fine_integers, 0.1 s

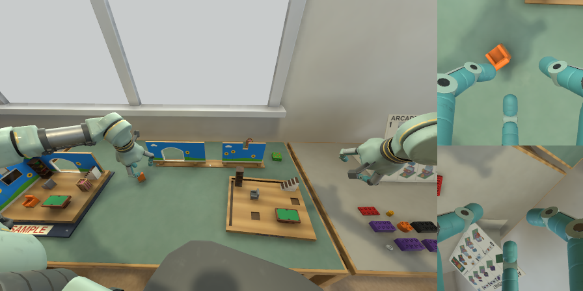R 580 -279 229, 59 -4 -80, 78 28 56, 49, tips 0 -41 146, 25 15 147, -24 14 147. L 439 484 99, 19 14 -97, 75 -66 5, 48, tips 0 43 147, 23 -13 147, -23 -13 146. Base. Camera 107 27 588, 74 24 -63, 31 -95 0
58041,-27909,22934,15522,20453,4603,4930,0,-4105,14644,2479,1452,14677,-2439,1409,14652,43914,48371,9860,-27975,-12686,-3624,4796,0,4327,14692,2278,-1319,14694,-2291,-1302,14635,0,0,0

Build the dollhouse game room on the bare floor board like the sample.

58033,-27906,22921,15524,20453,4602,4901,0,-4088,14643,2441,1440,14685,-2453,1408,14647,43084,51432,8184,-26764,-14192,-2836,4792,0,4310,14690,2287,-1315,14688,-2246,-1287,14657,6,9,1
